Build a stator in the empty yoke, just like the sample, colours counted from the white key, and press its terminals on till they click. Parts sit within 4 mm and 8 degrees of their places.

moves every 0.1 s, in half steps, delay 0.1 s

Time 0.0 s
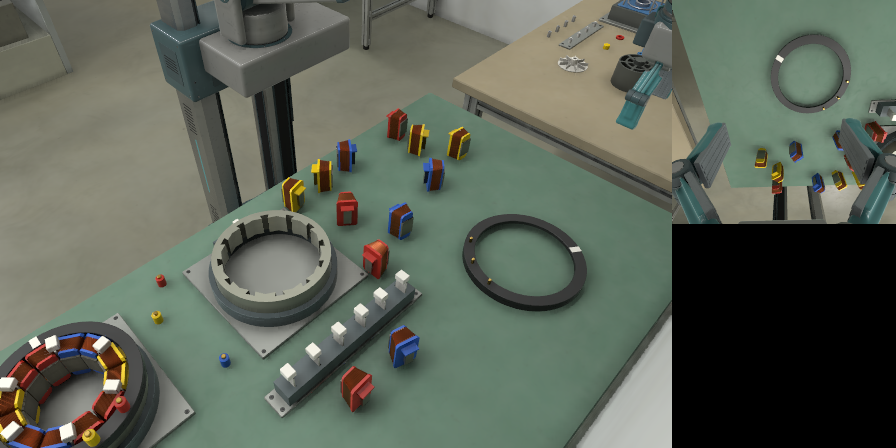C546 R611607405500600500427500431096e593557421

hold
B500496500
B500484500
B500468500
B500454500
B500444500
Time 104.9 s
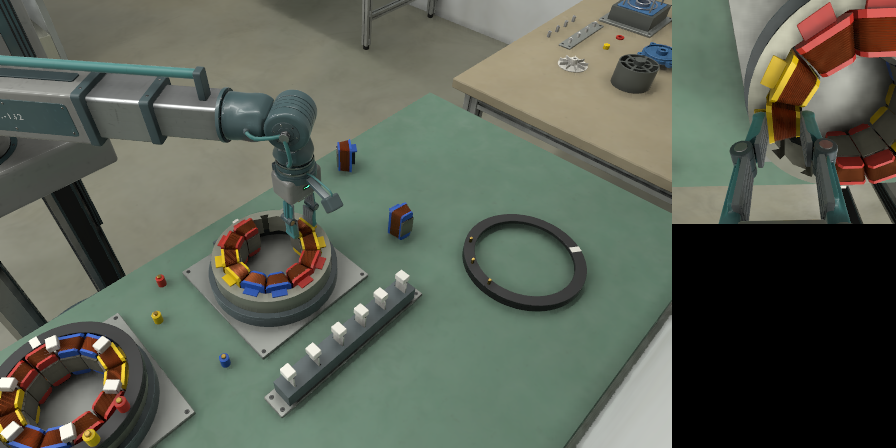C546 R483669408500600500428500431029e458612413

hold
R500500500500500500512
hold
hold
hold
hold
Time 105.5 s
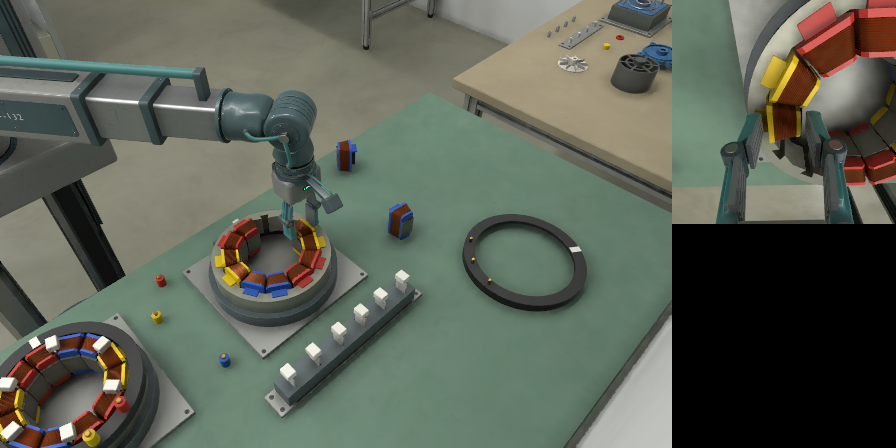C546 R483669408500600500428500431041e458612412

hold
R500490500
R500470500
R504442512500504500500
R510414533500510500500
R519418564500520500500
R530444599500528500500
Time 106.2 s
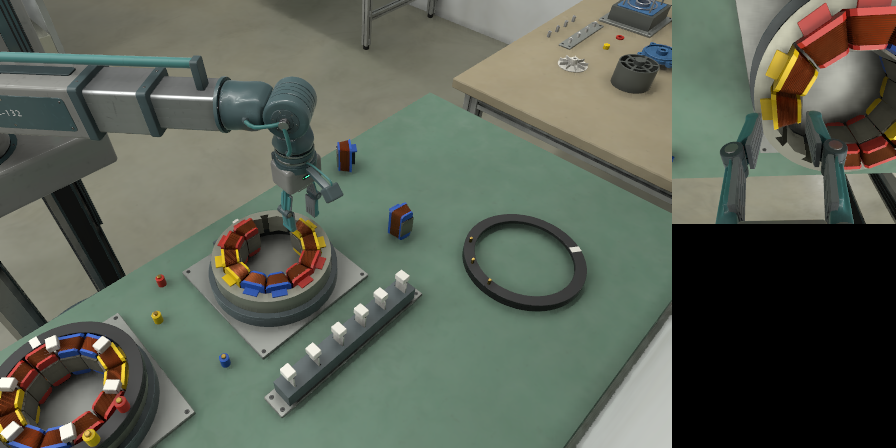C546 R483662410500600500426501432041e458606414

R538482624500536500500
R543512637500540500500
R545526641500542500500
R545532641500542500500
R543532642501542502500
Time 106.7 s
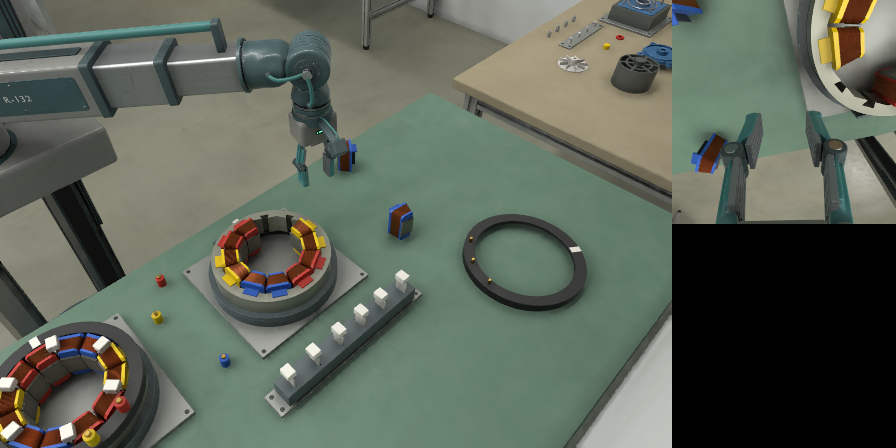C546 R490657433501600499413500451041e465602433

R543532642502542499500
R544532639502540499500
R543534637502540499500
R537528620502536499500
R529522597502528499500
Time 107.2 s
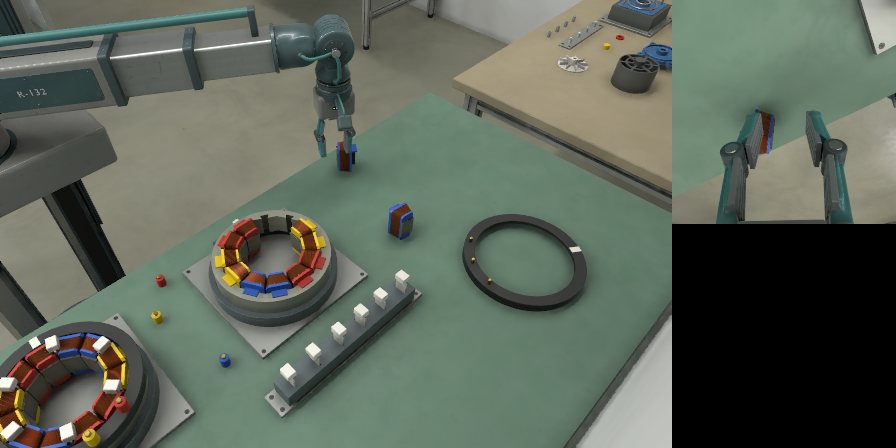C546 R500664463500600499402500480041e476608461

R518514562502518499500
R510508533500510500500
R505504513
hold
hold
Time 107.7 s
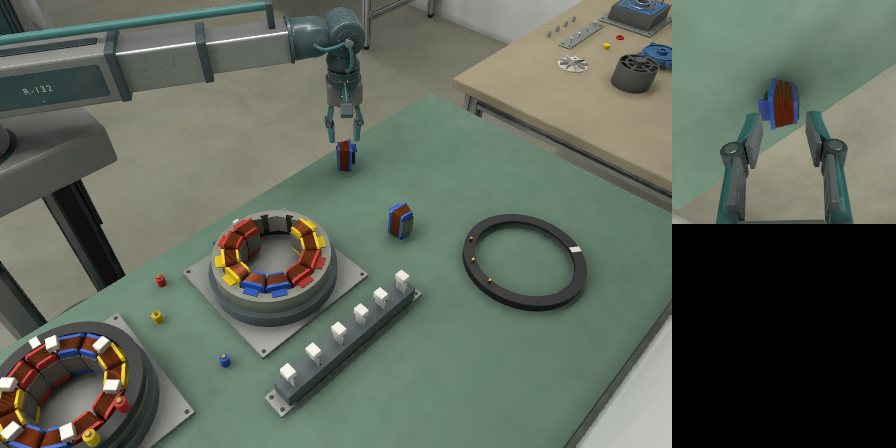C546 R503666474500600499400500491041e478610468

hold
R500512500
R500524500503500501500
R500534500
R500534500
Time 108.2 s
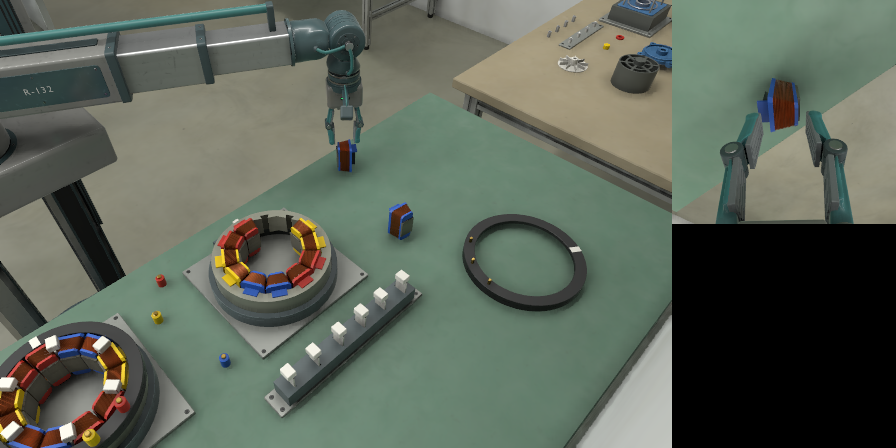C546 R503669474500600500400500491041e479613468

R500524500500500500500
hold
hold
hold
hold
R500500500500500500460
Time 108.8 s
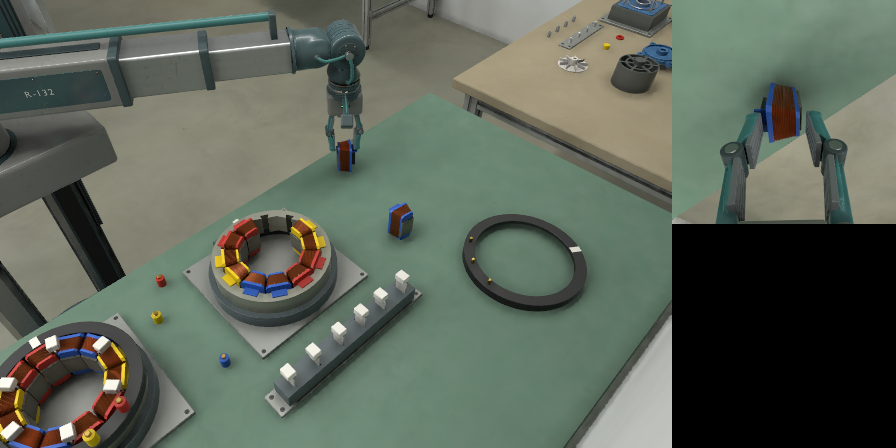C546 R503672474500600500400500491041e479615468

hold
hold
hold
hold
hold
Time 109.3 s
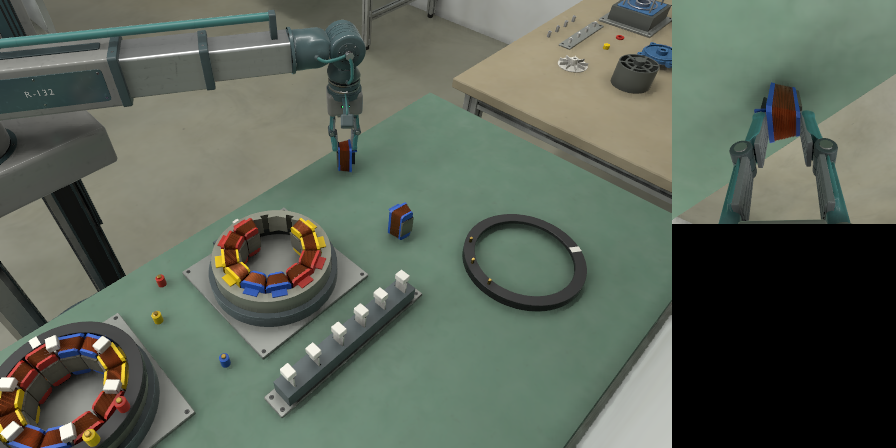C546 R503672474500600500400500491029e479615468

R497494495500498500500
R494480488500494500500
R486466469500484500500
R475456446500470500500
R465452426500458500500
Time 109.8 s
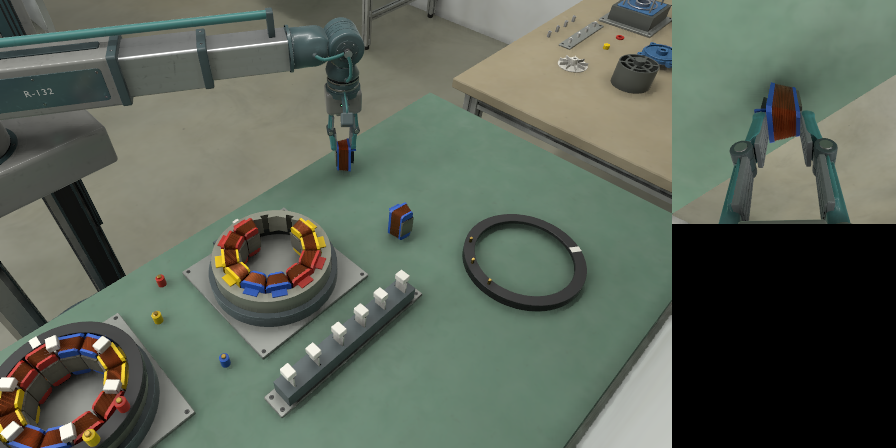C546 R501669470500600500401500484029e477612465

R458452414500450500500
R456450408500448500500
R456452405500448500500
R456452405500448500500
R456452405500446500500
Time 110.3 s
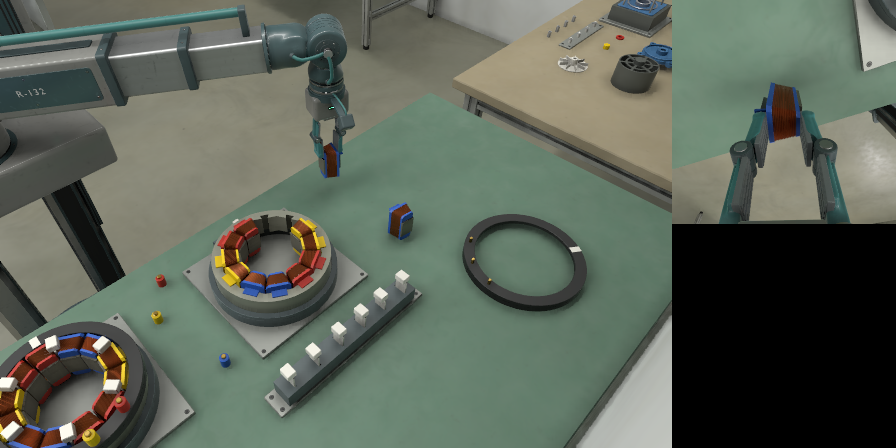C546 R494660454500600501411500454029e470606452

R456454405499446498500
R455452406499446498500
R455454406498446501500
R455454406498448501500
R456454405498448501500
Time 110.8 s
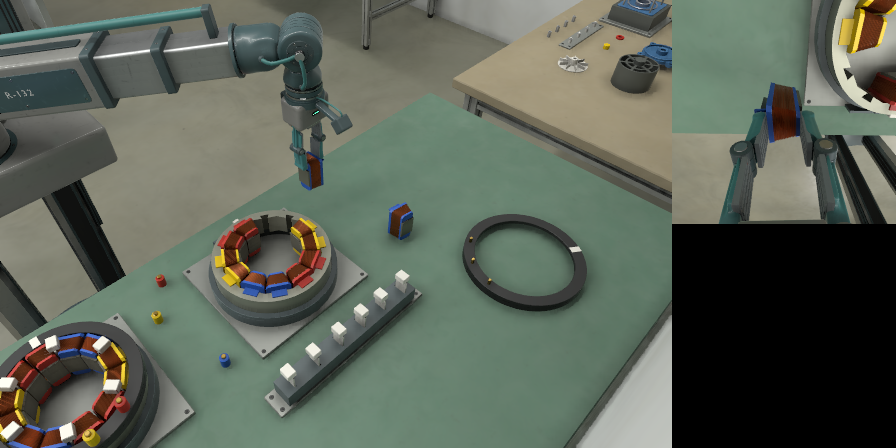C546 R485651435500600500434500425029e461598436

R457454407500448500500
R458464409500448500500
R458486414500450500500
R466514430500460500500
R477534455500474500500
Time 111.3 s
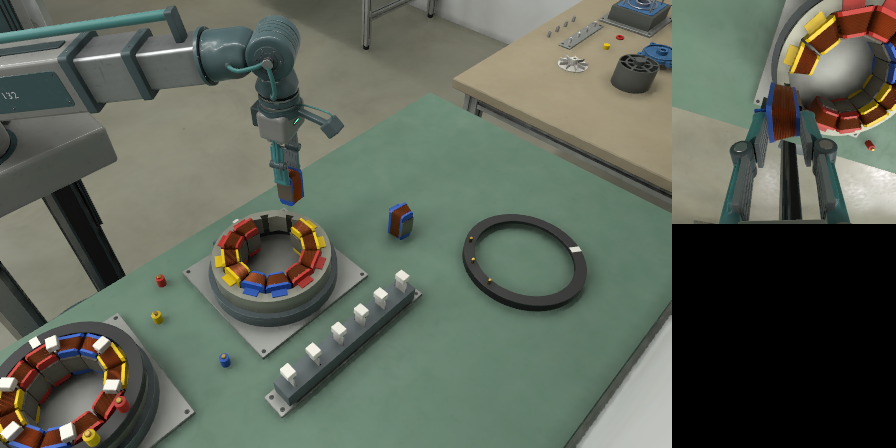C546 R477645417500600501464501407029e453592421

R489536479498486501500
R496526493
hold
hold
hold
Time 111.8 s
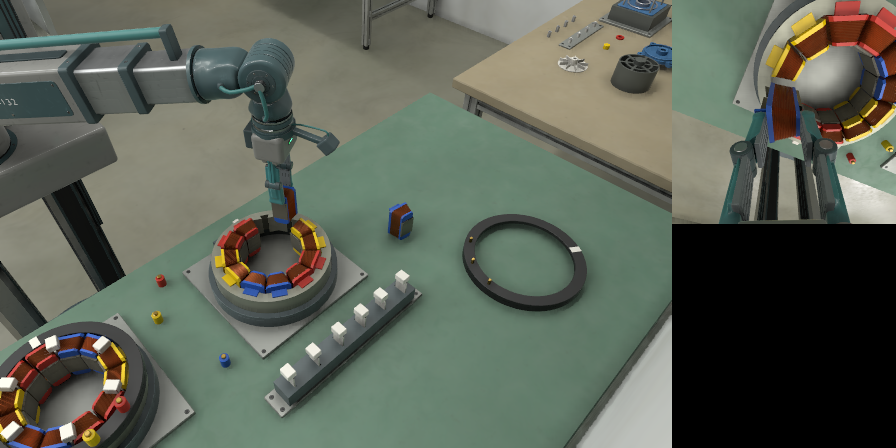C546 R475651413500600500472500404029e450597417

hold
R500510500
R500524500
R500534500
R501536502
R499530503
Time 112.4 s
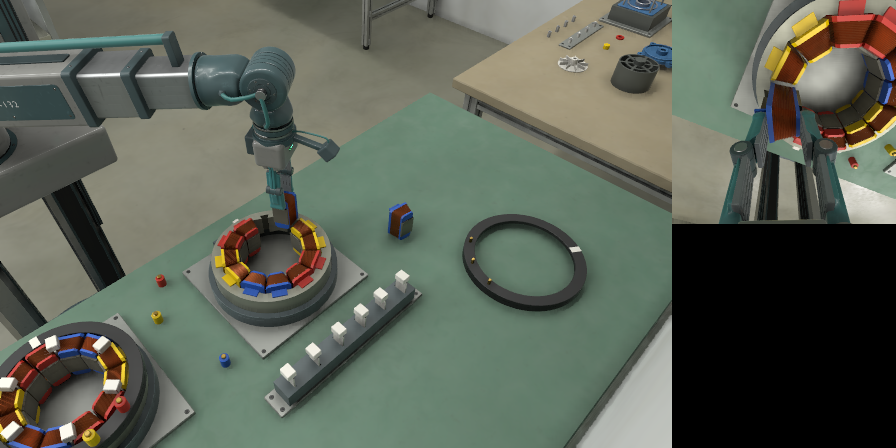C546 R475655413500600500472500404029e450600417

R499526503
R500524500
R500522500
R500522500
R500522500
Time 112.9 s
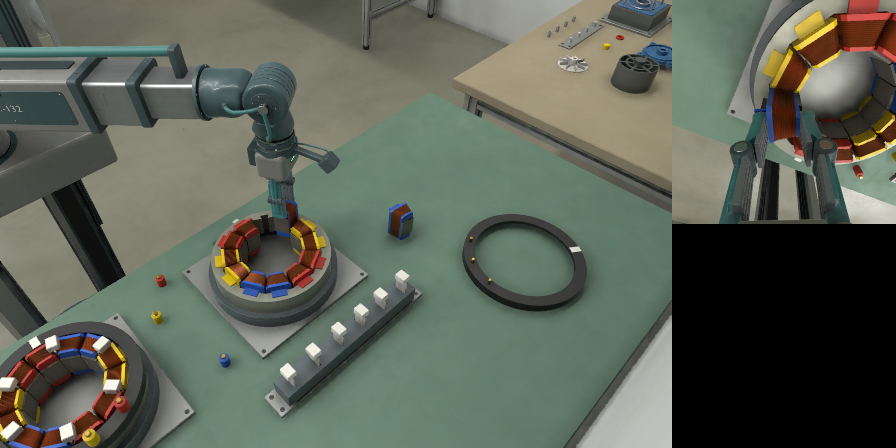C546 R475660413499600500472500404029e450605417

R500522500
R500522500
R500522500
R498522501
R500522500
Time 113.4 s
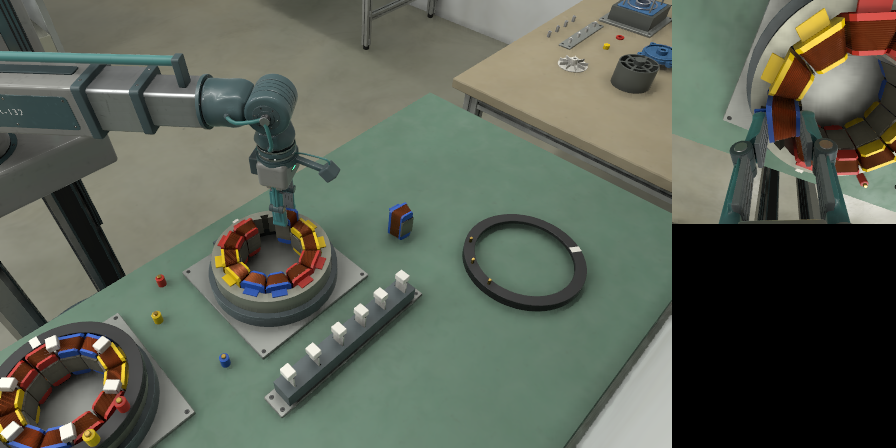C546 R475665413500600500472500404029e450609417

R500520500
R500514500
hold
hold
hold
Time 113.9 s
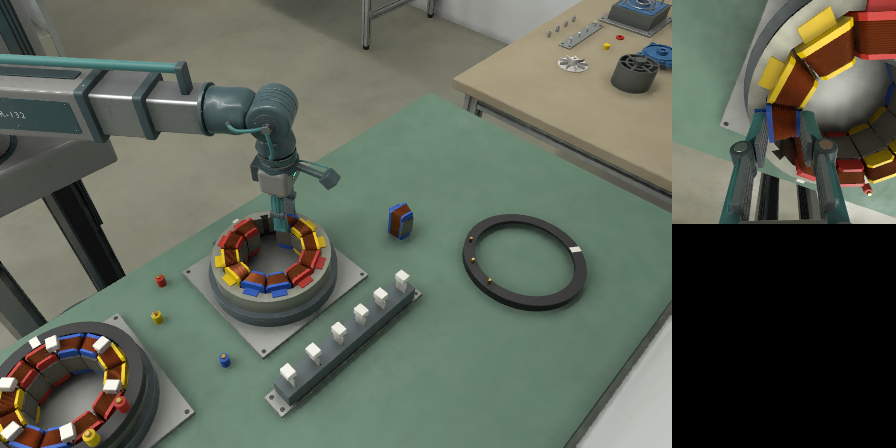C546 R475669413500600500472500404029e450612417

R500500500500500500512
hold
hold
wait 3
R500496500
R500480500
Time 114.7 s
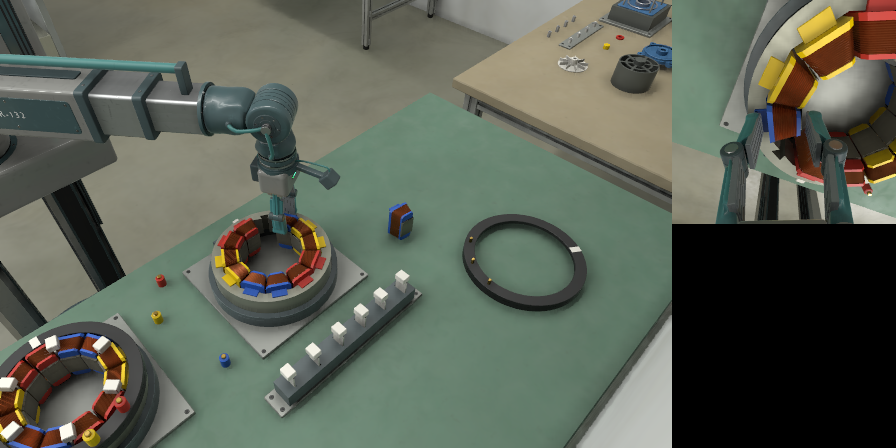C546 R475669413500600500472500404041e450612417

R505460502500496500500
R530448505500486500500
R559448510500472500500
R588468514500460500500
R605490516500452500500
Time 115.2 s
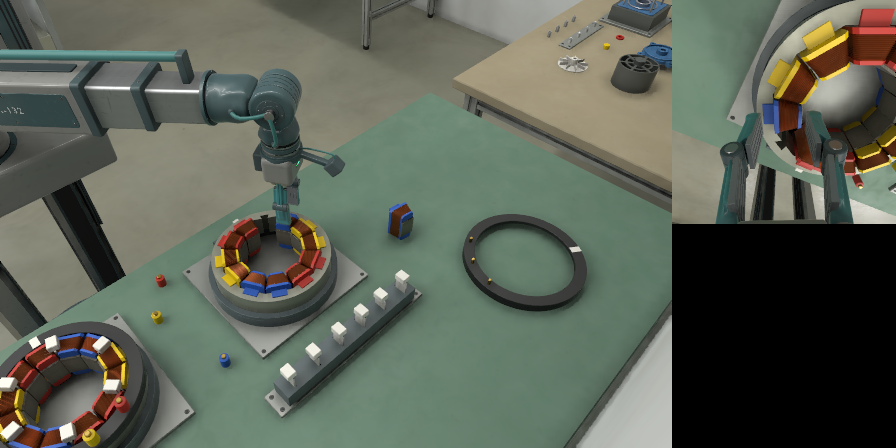C546 R478662414500600500478500403041e454606417

R612508517502448499500
R615514518502448499500
R616516517500448500500
R616516517500448500500
R616516517500446500500
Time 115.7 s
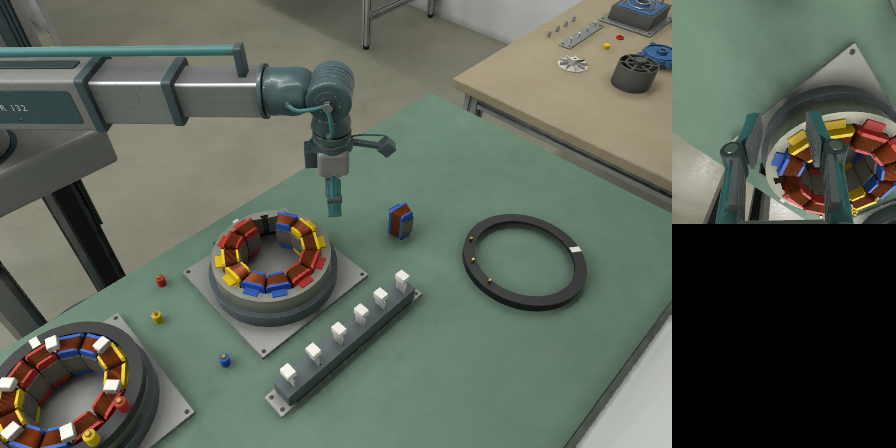C546 R500662417500600500512500401041e475606419

R615516518500446500500
R613516519499448498500
R606516518499450498500
R588514514501460497500
R565510509502470499500
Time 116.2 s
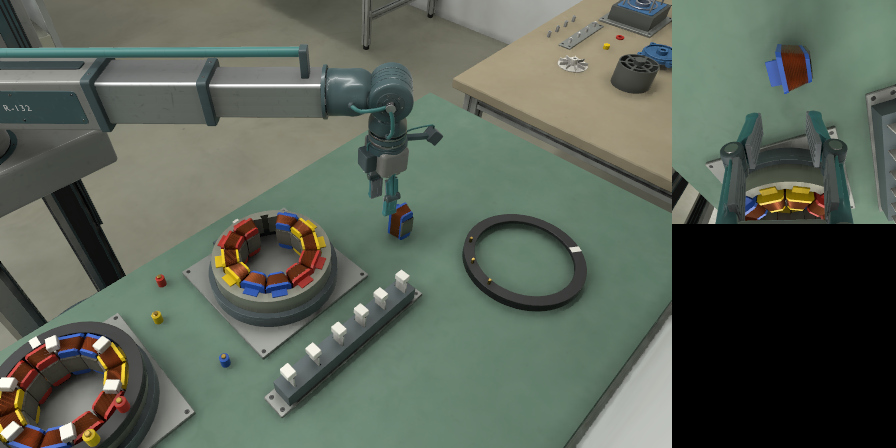C546 R522665421500600500546500411041e498609423

R538504505502482499500
hold
R505500502
hold
hold
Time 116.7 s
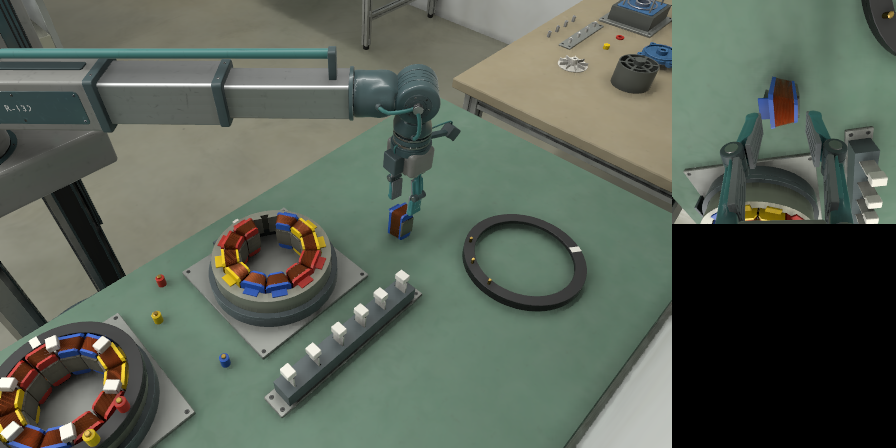C546 R531666422500600501558500419041e506610423

R500514500
R500526500
R500534500
R500534500
R500524500
hold
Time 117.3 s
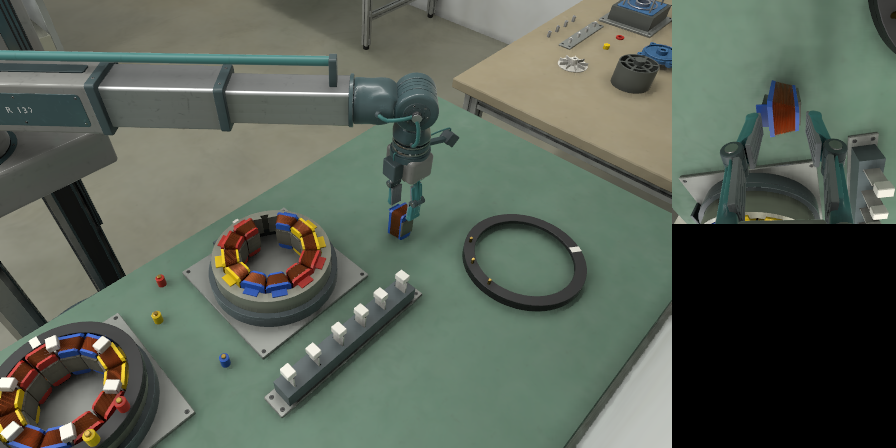C546 R531671422500600501558500419041e506614423

hold
hold
hold
R500500500498500501460
hold
hold
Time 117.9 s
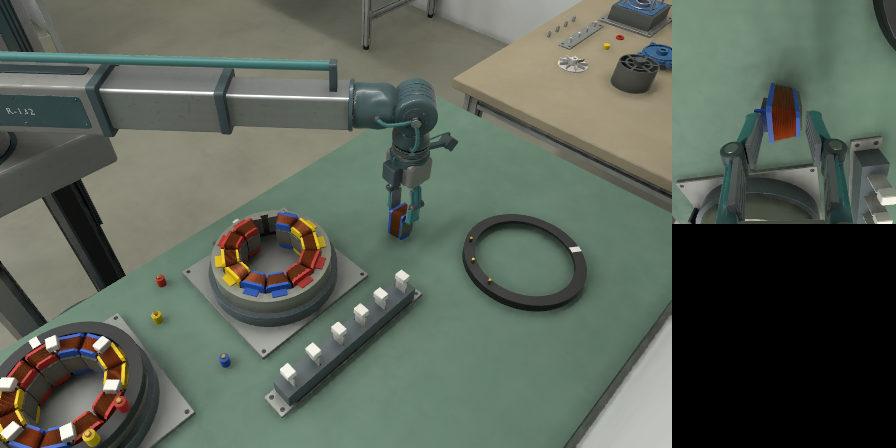C546 R531672422500600500558500419037e506615423

hold
hold
hold
R500488500
R500468500
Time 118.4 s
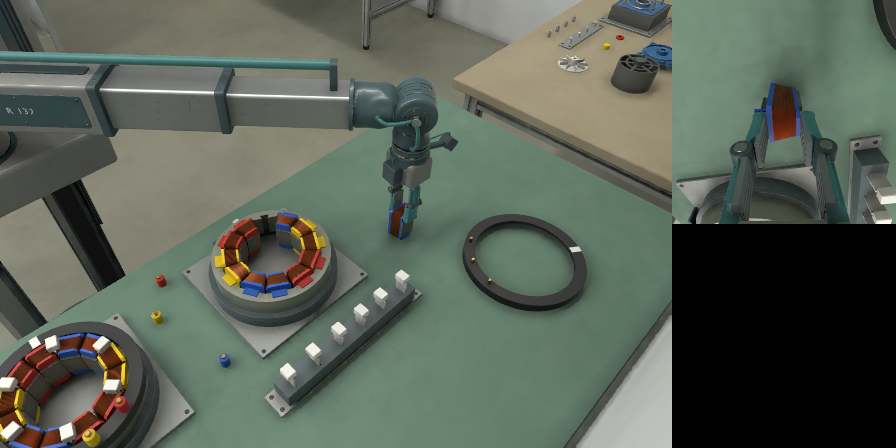C546 R531672422500600500558500419029e506615424

R492436497500502500500
R479402497500504500500
R456382493500508500500
R430378491500512500500
R402394487500516500500
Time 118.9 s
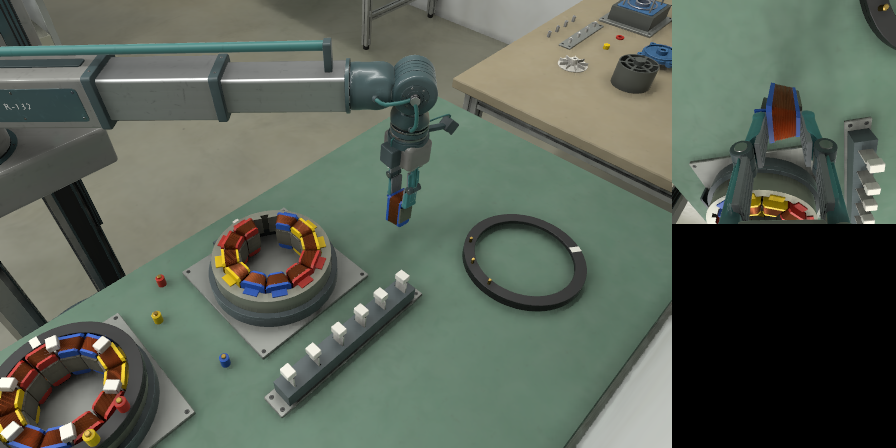C546 R528660422500600500557500418029e504604423

R380418485500520500500
R366440483500522500500
R358454480500524500500
R355464480500524500500
R353468480500524500500
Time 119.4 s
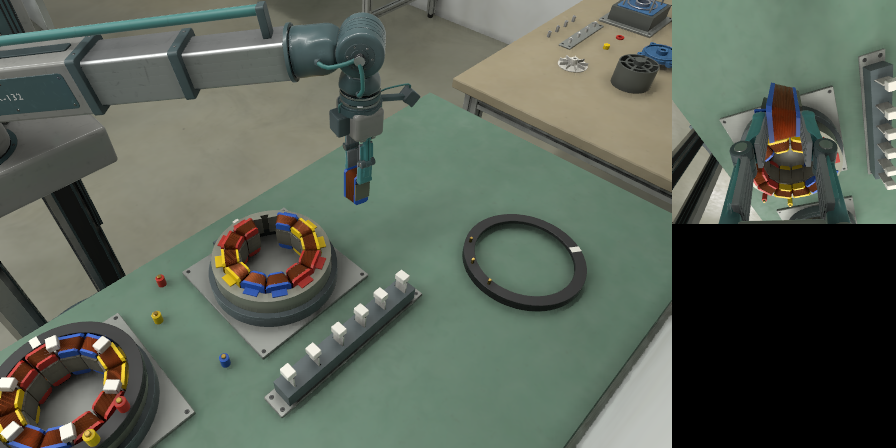C546 R503643418500600500544500410029e475589420

R351472481500524500500
R351476481500526500500
R360500481501524502500
R382536484501520502500
R413562488501514502500
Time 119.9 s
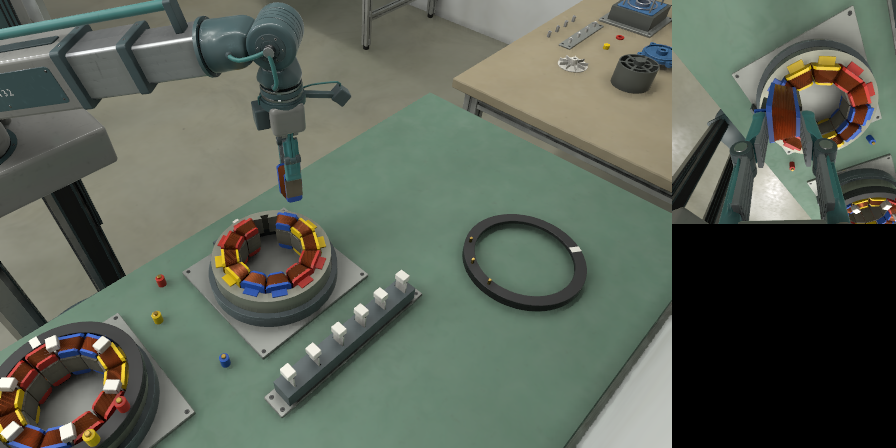C546 R477639415501600500529500404029e452587418

R450568494
R479552497
R493530499
hold
hold
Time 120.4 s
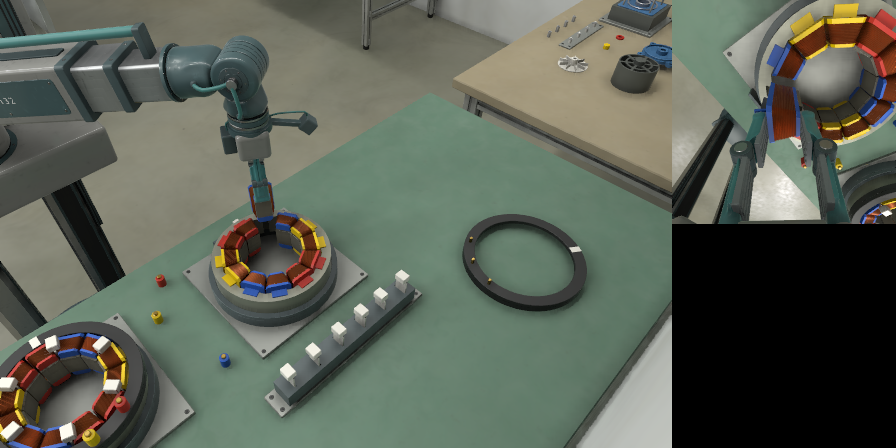C546 R466650413500600500523500403029e441597417

hold
hold
R500510500
R498524501
R499534503
R499534503
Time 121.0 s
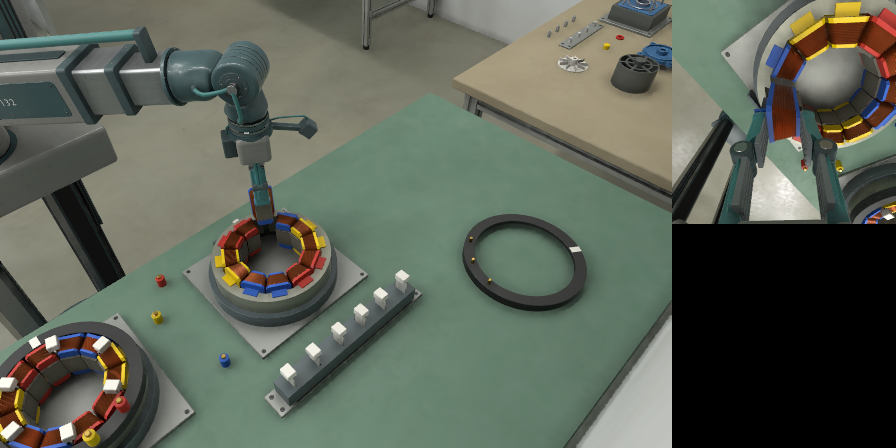C546 R465653413500600500523500403029e441600417

R499530503
R499526503
R499524503
R500524500
R500522500
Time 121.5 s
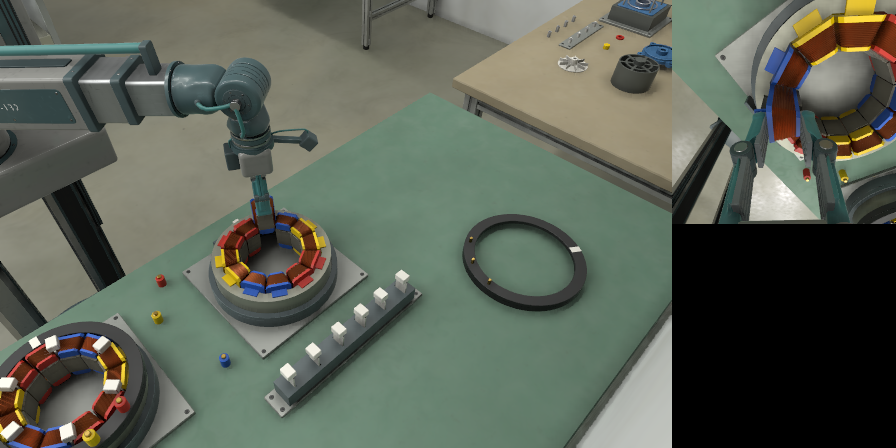C546 R465659414500600500524500403029e441604417

R500522500
R500522500
R500522500
R500522500
R500522500
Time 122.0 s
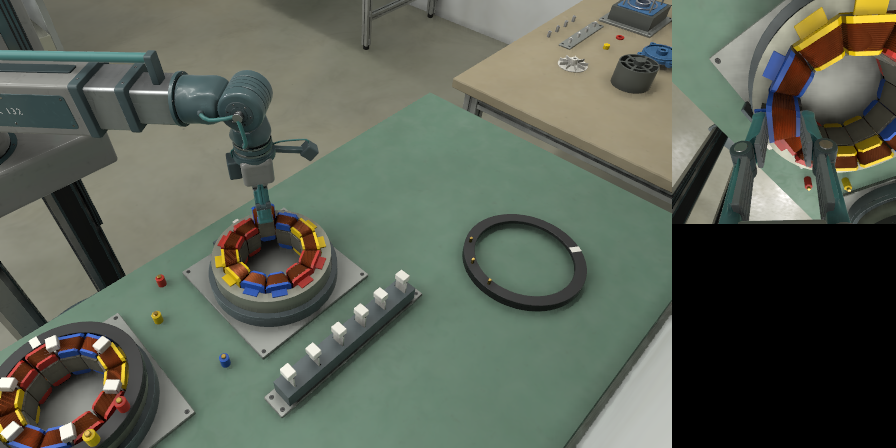C546 R465664414500600500524500403029e441609417

R498522501
R498520501
R498514501
R500506500
hold
